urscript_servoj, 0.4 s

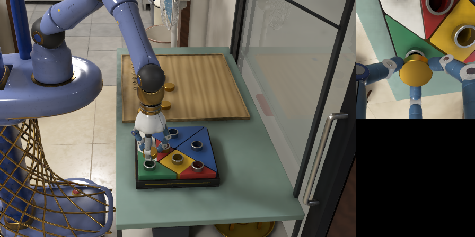R joints 33 45 -29 86 25 56 -28, 384 -418 953, 0 1 -100, 74 -67 0, 38, tips 0 -27 146, 23 14 145, -24 14 146. Torso joints 585. Base. Camera 311 -1436 1796, 12 81 -58, 99 -11 5
servoj([0.5778, 0.7875, -0.5128, 1.4996, 0.4396, 0.9754, -0.4836])
rq_move(187)
set_thumb([0.000, -0.027, 0.146])
set_index([0.023, 0.014, 0.145])
set_middle([-0.024, 0.014, 0.146])
set_torso([0.585])
set_base([0.000, 0.000, 0.0000])

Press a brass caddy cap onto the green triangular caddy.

servoj([0.5852, 0.7948, -0.5113, 1.4975, 0.4421, 0.9649, -0.4896])
rq_move(214)
set_thumb([0.000, -0.002, 0.134])
set_index([-0.004, -0.003, 0.129])
set_middle([0.006, -0.004, 0.129])
